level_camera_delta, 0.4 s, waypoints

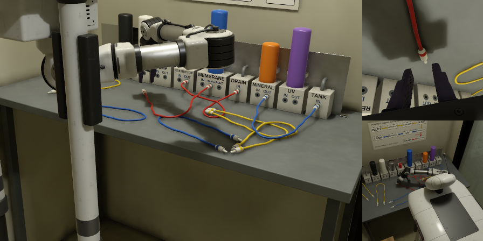R -109 414 1485, -12 87 48, -97 0 -25, 30. Base. Camera 479, 1 36 93, 100 -4 0

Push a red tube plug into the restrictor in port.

R494549512500497500496 B500500500
